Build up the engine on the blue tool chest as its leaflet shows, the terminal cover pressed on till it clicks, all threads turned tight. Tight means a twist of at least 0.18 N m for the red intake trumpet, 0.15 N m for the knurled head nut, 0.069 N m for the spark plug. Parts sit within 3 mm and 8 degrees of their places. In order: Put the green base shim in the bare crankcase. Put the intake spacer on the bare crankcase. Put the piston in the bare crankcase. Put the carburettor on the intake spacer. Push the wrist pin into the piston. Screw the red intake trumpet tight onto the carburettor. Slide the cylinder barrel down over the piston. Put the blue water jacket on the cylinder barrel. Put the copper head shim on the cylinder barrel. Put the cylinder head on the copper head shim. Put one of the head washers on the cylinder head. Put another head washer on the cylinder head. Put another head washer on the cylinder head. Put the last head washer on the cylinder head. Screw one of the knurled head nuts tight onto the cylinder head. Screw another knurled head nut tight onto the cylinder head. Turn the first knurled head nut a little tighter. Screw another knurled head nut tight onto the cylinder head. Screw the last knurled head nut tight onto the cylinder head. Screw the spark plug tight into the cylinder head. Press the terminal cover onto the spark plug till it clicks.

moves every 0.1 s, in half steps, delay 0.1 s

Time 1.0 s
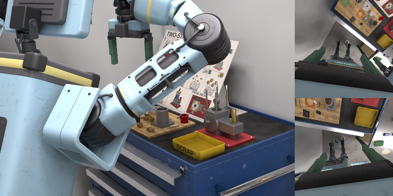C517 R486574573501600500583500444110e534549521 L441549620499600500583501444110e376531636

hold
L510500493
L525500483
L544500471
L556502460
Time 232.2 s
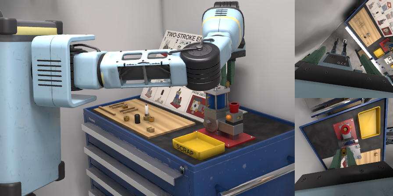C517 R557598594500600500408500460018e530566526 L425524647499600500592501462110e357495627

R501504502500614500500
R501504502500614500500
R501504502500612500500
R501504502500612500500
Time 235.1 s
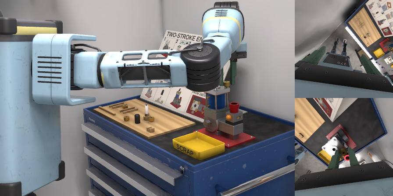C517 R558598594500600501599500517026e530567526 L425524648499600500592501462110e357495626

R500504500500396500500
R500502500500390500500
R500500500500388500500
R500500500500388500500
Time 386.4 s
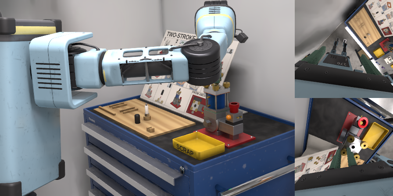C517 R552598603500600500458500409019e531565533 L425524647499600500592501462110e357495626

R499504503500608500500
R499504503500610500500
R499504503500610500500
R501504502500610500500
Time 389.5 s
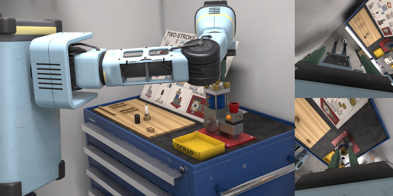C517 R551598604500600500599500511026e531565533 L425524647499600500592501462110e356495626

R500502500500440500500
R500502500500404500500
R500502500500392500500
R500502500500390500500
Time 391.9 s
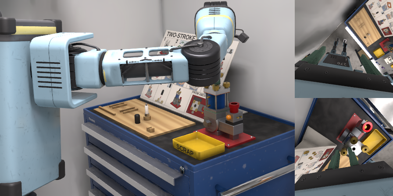C517 R551598604500600500499500400026e531566533 L425524648499600500592501462110e356495626

R500500500500390500500
R500500500500406500500
R500500500500448500500
hold
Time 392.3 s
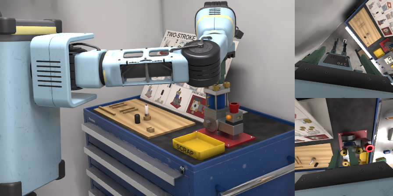C517 R551598604500600500569500428026e531566533 L425524648499600500592501462110e356495626

hold
R500500500500500500483
hold
hold
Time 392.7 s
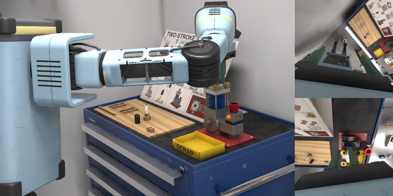C517 R551598604500600500574500433021e531566533 L425524648499600500592501462110e356495626

hold
R500500500500504500500
R500500500500538500500
R500500500500582500500
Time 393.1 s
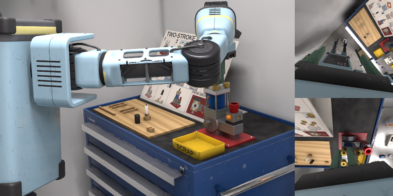C517 R551598604500600500571500430019e531566533 L425524648499600500592501462110e356495626

R500500500500606500500e500494500
R498500501500610500500
R498500501500610500500
R498500501500610500500
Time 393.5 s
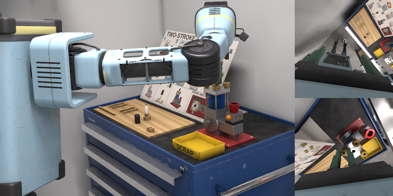C517 R552598604500600500501500400019e531565533 L426524647499600500592501462110e356495626

R498500501500610500500
R498500501501610502500
R499500503501610502500
R499500503500612500500
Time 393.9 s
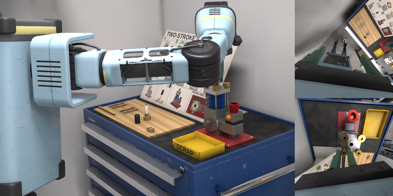C517 R551598603500600500427500432019e531566533 L426524647499600500592501462110e356495626

R499500503500612500500
R499500503500610500500e500494500
R501500502500610500500
R501500502500612500500
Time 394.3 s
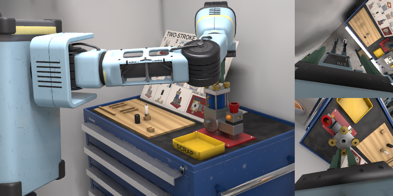C517 R551598603500600500400500508019e531566533 L425524647499600500592501462110e356495626

R501500502500612500500
R501500502500610500500
R501500502500610500500
R501502502500612500500
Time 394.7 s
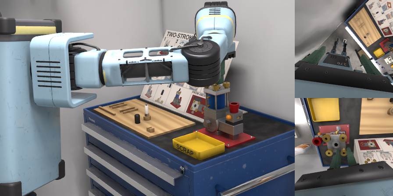C517 R551598603500600500439500579019e531566533 L425524647499600500592501462110e356495626

R501502502500612500500
R501502502500610500500
R501502502500610500500e500494496
R501502502500612500500
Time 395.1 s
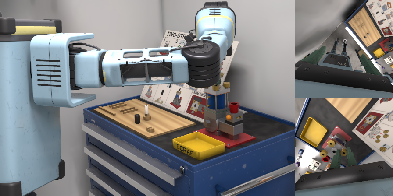C517 R551598604500600500518500598019e531566533 L425524647499600500592501462110e356495626

R501502502500612500500
R501502502500610500500
R500502500500610500500
R500502500500608500500
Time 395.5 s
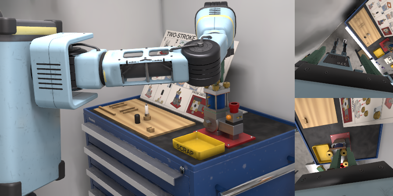C517 R551598604500600500585500552019e531565533 L425524647499600500592501462110e356495626

R500502500500574500500
R500502500500530500500
hold
hold
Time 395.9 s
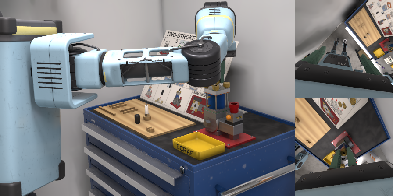C517 R551598604500600500599500511019e531566533 L425524648499600500592501462110e357495626

R500502500500500500510
R500502500500500500507
hold
hold
R500498500500482500500
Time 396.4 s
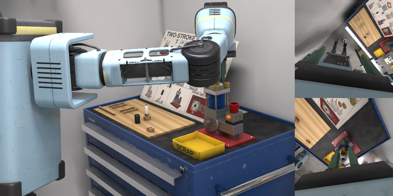C517 R551599604500600500599500511026e531566533 L425524648499600500592501462110e357495626

R500498500500440500500
R500500500500404500500
R500500500500392500500
R500500500500390500500
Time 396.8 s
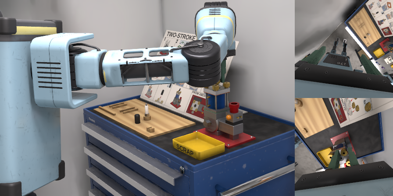C517 R551599604500600500587500550026e531566533 L425524648499600500592501462110e357495626

R500500500500388500500e500494500
R500500500500388500500
R500498500500390500500
R500500500499390498500
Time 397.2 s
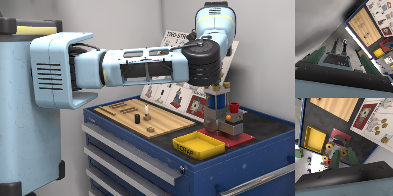C517 R551598604500600500522500598026e531565533 L425524648499600500592501462110e357495626

R500500500502390499500
R500500500500388500500
R500500500500388500500
R500500500500390500500
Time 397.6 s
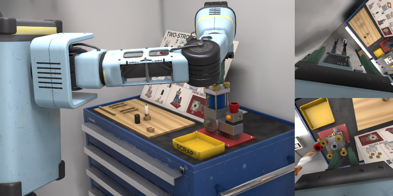C517 R551598604500600500442500582026e531566533 L425524648499600500592501462110e357495626

R500500500500390500500
R500500500500388500500
R500500500500388500500e499494498
R500498500500390500500
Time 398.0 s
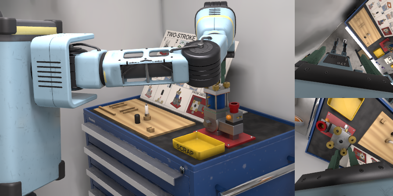C517 R551598604500600500401500512026e531566533 L425524648499600500592501462110e357495626

R501498502500390500500
R500502500500390500500
R500500500500390500500
R500500500500390500500
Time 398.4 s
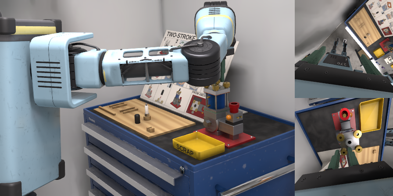C517 R551598604500600500424500434026e531566533 L425524648499600500592501462110e357495626

R500500500500390500500
R500498500500388500500
R500500500500388500500
R500500500500388500500e501494502
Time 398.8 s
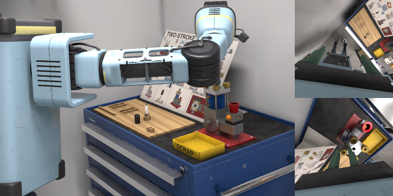C517 R551598604500600500498500400026e531566533 L425524647499600500592501462110e356495626

R500500500500388500500
R500498500500408500500
R500500500500450500500
hold
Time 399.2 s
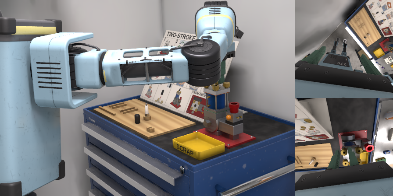C517 R551598604500600500569500428026e531565533 L425524648499600500592501462110e356495626

R500500500500498500500
R500500500500500500483
hold
hold
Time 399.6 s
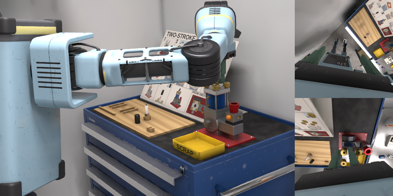C517 R551598604500600501574500433025e531565533 L425524648499600500592501462110e356495626

hold
R500500500500502500500
R500500500500538500500
R500500500498582501500
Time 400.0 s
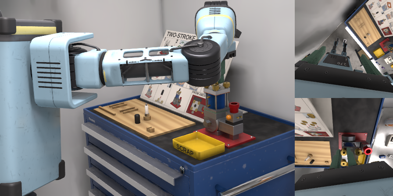C517 R552598604500600501571500430019e531565533 L425524648499600500592501462110e356495626

R498500501498604501500
R498500501500610500500
R498500501500610500500
R498500501500610500500
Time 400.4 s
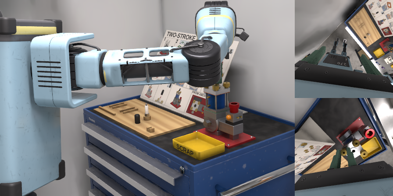C517 R552598604500600500501500400019e531566533 L426524647499600500592501462110e357495626

R498500501500610500500e500494500
R498500501500612500500
R499500503500612500500
R499500503500612500500
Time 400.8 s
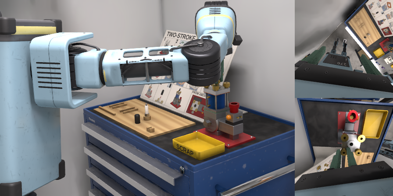C517 R552598603500600500427500432019e531565533 L426524647499600500592501462110e356495626

R499500503502610499500
R499500503502610499500
R501500502500612500500
R500500500500612500500
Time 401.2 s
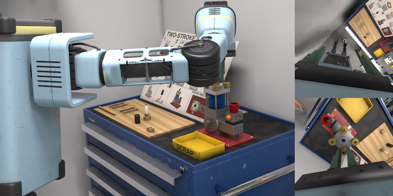C517 R551598604500600500400500508018e531566533 L426524648499600500592501462110e356495626

R500500500500610500500
R500500500500610500500e500494500
R500500500500610500500
R500500500500612500500
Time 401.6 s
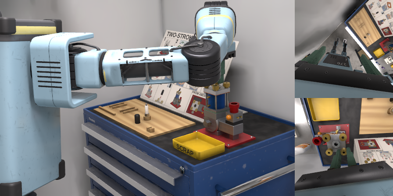C517 R552598604500600500439500579018e531566533 L426524647499600500592501462110e356495626

R498500501500612500500
R498500501500610500500
R498500501500610500500
R498500501500612500500
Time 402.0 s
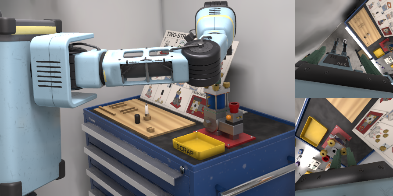C517 R552598604500600500518500598018e531566533 L426524647499600500592501462110e356495626

R498500501500612500500
R499500503500610500500
R499500503500610500500e500494500
R499500503500608500500
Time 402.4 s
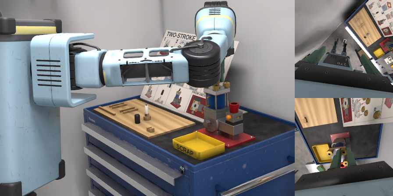C517 R552598603500600500585500553018e531566533 L426524647499600500592501462110e356495626

R499500503500574500500
R499500503500530500500
hold
hold
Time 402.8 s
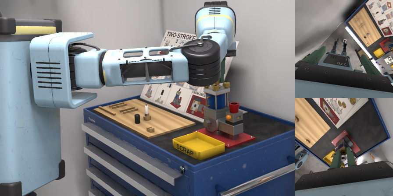C517 R551598603500600500599500511018e531565533 L426524647499600500592501462110e356495626

R499500503503498501510
R499500503503498501508
hold
hold
